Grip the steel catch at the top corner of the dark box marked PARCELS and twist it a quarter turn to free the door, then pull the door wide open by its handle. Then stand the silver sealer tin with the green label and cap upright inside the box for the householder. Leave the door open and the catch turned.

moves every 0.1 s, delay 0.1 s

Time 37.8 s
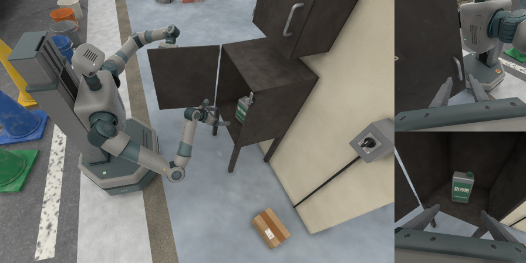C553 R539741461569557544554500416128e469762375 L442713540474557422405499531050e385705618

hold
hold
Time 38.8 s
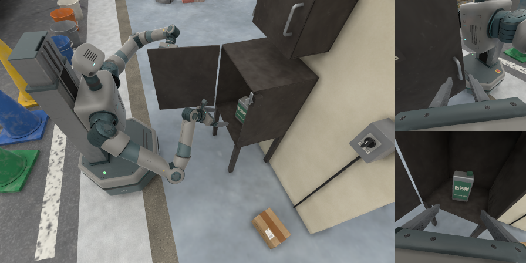C553 R538741460569557544554500416128e469762375 L442713540474557422405499531050e385705618

done
